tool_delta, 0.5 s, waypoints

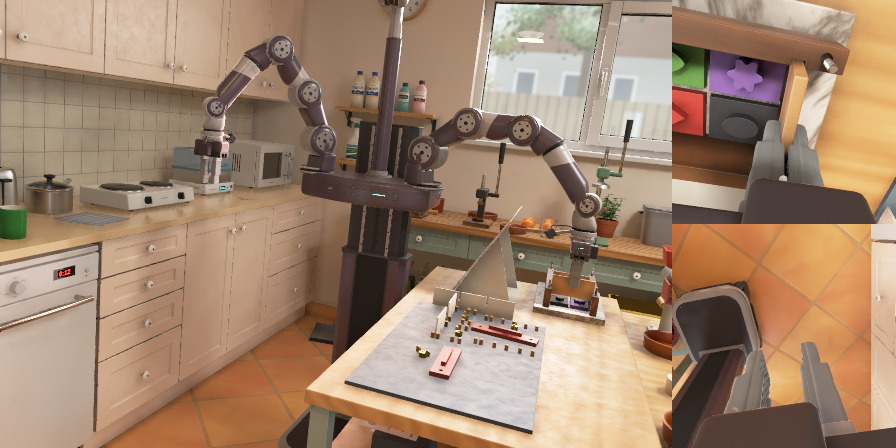R -376 224 1820, 0 100 0, -93 0 37, 27. L 718 386 1595, -1 100 1, -36 0 -93, 7. Base. Camera 486, 2 18 98, 100 -10 0

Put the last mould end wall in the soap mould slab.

R500500500 L500501512500500500493 B500500500
